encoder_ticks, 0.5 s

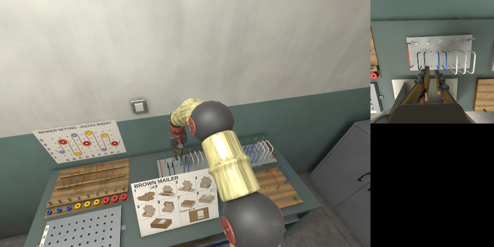R joints -4 31 27 75 0 46 4, 693 45 1069, 0 0 -100, 0 -100 0, 14. Torso joints 399. Base. Camera 61 173 1897, 72 -19 -67, -25 -97 0
2007,2406,2351,2905,2051,2574,2090,14,399,0,0,2048

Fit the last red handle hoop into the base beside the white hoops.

2123,2359,2384,2969,2049,2528,1975,14,399,0,0,2048
